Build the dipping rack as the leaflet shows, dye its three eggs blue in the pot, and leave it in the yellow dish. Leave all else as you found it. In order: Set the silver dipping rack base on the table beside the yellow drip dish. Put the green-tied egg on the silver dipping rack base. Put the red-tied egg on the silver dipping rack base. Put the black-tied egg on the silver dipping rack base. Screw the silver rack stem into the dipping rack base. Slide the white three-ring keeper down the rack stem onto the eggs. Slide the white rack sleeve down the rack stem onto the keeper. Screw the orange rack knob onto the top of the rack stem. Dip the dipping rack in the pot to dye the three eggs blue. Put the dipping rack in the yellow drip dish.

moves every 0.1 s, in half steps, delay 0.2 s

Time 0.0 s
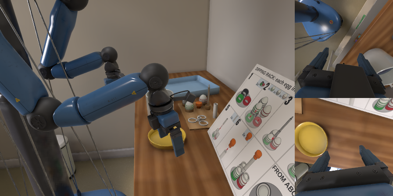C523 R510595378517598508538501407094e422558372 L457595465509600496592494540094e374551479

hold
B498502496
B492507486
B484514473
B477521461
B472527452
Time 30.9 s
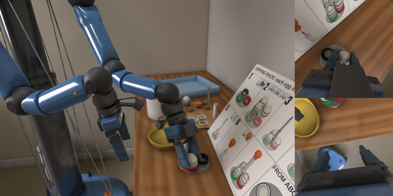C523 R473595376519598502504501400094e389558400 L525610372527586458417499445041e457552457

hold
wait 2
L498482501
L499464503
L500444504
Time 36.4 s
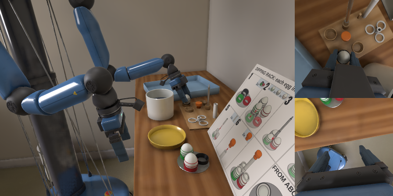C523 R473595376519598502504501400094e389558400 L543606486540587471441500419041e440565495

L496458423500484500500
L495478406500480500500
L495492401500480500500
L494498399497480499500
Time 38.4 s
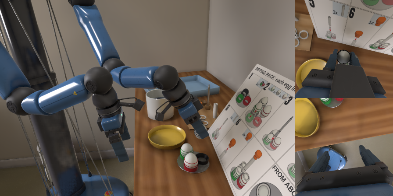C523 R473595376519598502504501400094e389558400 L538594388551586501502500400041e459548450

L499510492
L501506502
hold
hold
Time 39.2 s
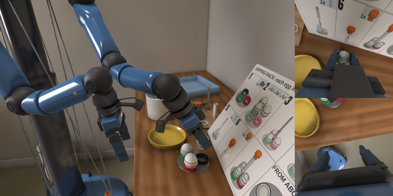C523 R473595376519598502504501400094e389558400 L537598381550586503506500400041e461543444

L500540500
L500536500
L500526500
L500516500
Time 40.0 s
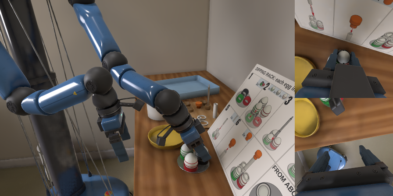C523 R473595376519598502504501400094e389558400 L537610381550586503506500400041e462541442

hold
hold
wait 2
L500484500
L500464500
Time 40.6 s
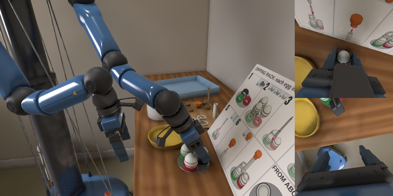C523 R473595376519598502504501400094e389558400 L537610381550586503506500400049e462541442

L499444503499498503500
L502432510495494504481
L513432538493488508500
L519440568490486513500
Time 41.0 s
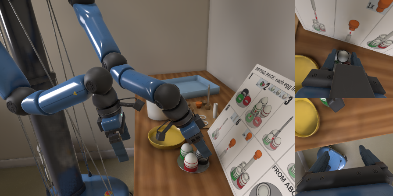C523 R473595376519598502504501400094e389558400 L537603381550587503507499400049e461542444

L527448584489484514500
L529456590489482514500
L531460594489482514500
L531464594489484514500
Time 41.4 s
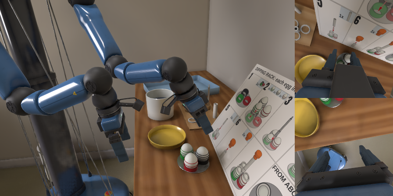C523 R473595376519598502504501400094e389558400 L541590394542591501517493402038e463547452

L531468594489484514500
L531470594489484514500
L533474597491484515500
L533478599494484516500
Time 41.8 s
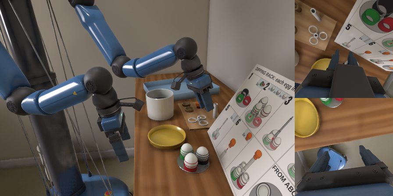C523 R473595376519598502504501400094e389558400 L548582414533594497530486406030e467549462

L533480599498486516500
L532484600501488517500
L530490601504490518500
L530494601504490518500
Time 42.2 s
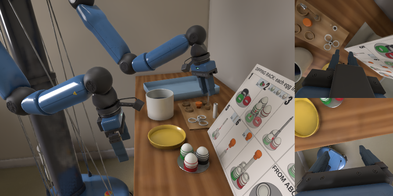C523 R473595376519598502504501400094e389558400 L555576436522597495542486411030e474548470

L531496598504490518500
L530498596503490516500
L524502579502492514500
L517502558502494510500
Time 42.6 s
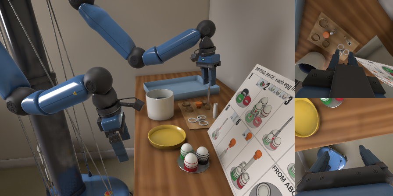C523 R473595376519598502504501400094e389558400 L562575458508600498551494414030e484543478

L511500534502496505500
L506500517
L501500506
hold
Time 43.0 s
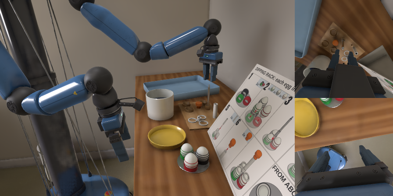C523 R473595376519598502504501400094e389558400 L566576471500600500555500417030e490538483

hold
hold
L500512500
L500526500
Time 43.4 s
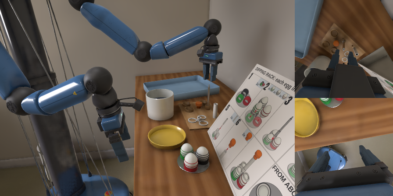C523 R473595376519598502504501400094e389558400 L566576472500600500555500417030e490538483

L498542501
L498554501
L498556501
L500548500
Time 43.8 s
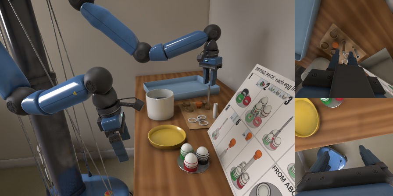C523 R473595376519598502504501400094e389558400 L566583472500600500555500417030e489539484

L500538500
L500528500500500500477
L500516500
L500506500
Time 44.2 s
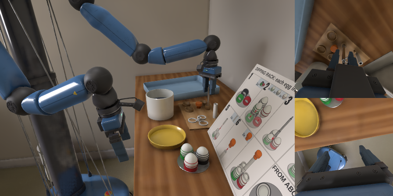C523 R473595376519598502504501400094e389558400 L566593472500600500555500417030e487541484

hold
hold
hold
hold
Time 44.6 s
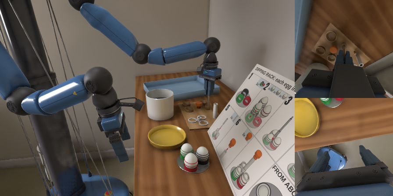C523 R473595376519598502504501400094e389558400 L566594472500600500555500417010e487541484

L500500500500500500497
L500500500500500500497
L498500501500500500497
L498500501500500500497
L500500500500500500497
L500492500500500500497
L500476500500500500497
L499454498500500500497
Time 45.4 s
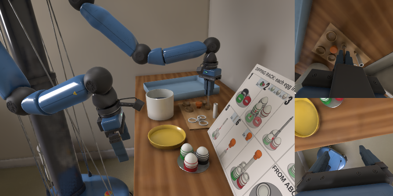C523 R473595376519598502504501400094e389558400 L566594472500600500555500417009e487541484

L499432498500500500497
L493420485497496499497
L487420466497488497497
L477436444493480494497
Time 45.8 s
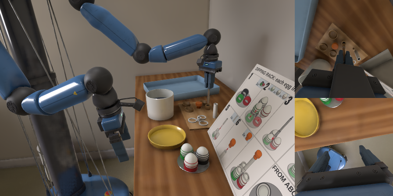C523 R473595376519598502504501400094e389558400 L566583472500600500556500417009e488540484

L471456425490472492497
L468474414488468488497
L465482408488468488497
L465484408488468488497
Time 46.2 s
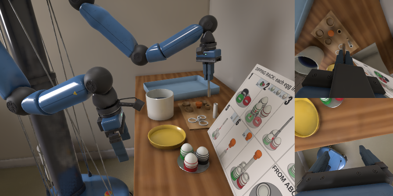C523 R473595376519598502504501400094e389558400 L561571458506600494569491428009e486541480

L465486408488466488497
L465492408488466488497
L465496408489466490497
L463500407492466497497
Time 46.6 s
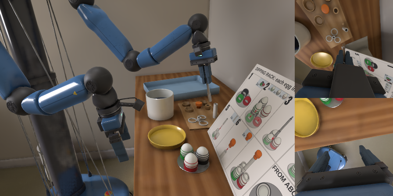C523 R473595376519598502504501400094e389558400 L553568438518598489583478449009e478546472

L459504409497466508497
L457508410502468514500
L460512411503468516500
L457516410503466516500
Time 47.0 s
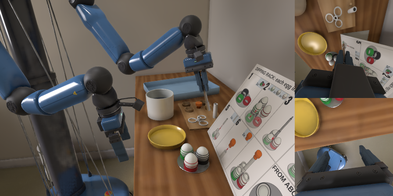C523 R473595376519598502504501400094e389558400 L545568417520597490593478472009e472547464

L455520409503466516500
L455522409503466516500
L457524410502468514500
L462526421501472513497
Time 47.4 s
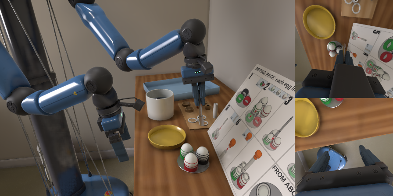C523 R473595376519598502504501400094e389558400 L535573397510600497599490496009e473540451

L471528441500478511497
L482524464499486507497
L493518485499494503497
L498510496498498501497
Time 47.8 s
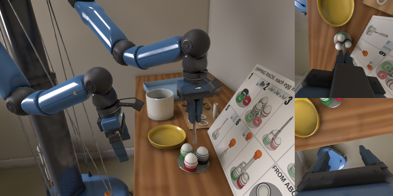C523 R473595375519598502504501400094e389558400 L528579382501600500599499516009e474531440

L500502500500500500497
L501500502500500500497
L500498500500500500497
L498498501500500500497
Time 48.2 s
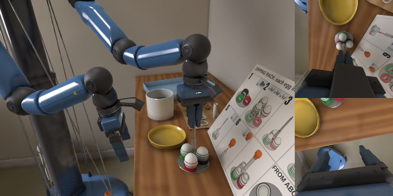C523 R473595376519598502504501400094e389558400 L528581381500600500598500517009e474530439

L498498501499500498497
L500500500499500498497
L500500500500500500497
L500498500500500500497
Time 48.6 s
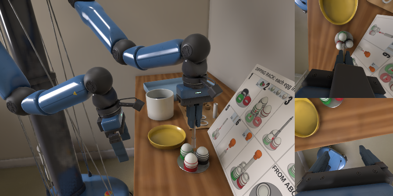C523 R473595376519598502504501400094e389558400 L528581381500600500598500518009e474530439

L498498501500500500497
L498498501500500500497
L500498500500500500497
L501508502500500500497
L499522503500500500497
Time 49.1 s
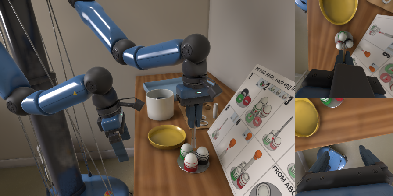C523 R473595376519598502504501400094e389558400 L527581381500600500598500518009e474530439

L497536503501500502497
L498540501500500500497
L500536500500500500497
L498528501500500500497
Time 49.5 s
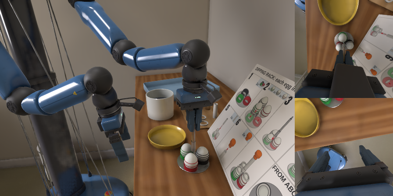C523 R473595376519598502504501400094e389558400 L527586381500600500598500518009e474531440

L500516500498500501497
L498512501
L500508500
hold
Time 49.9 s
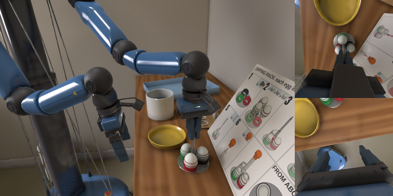C523 R473595376519598502504501400094e389558400 L527592381500600500598500518009e473531440

hold
hold
hold
hold
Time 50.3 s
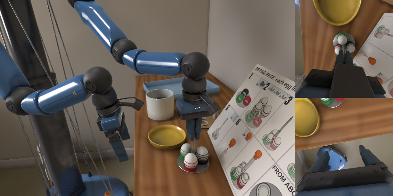C523 R473595376519598502504501400094e389558400 L527593381500600500598500518009e474530440

hold
hold
L498506501500546500500
L498506501500590500500
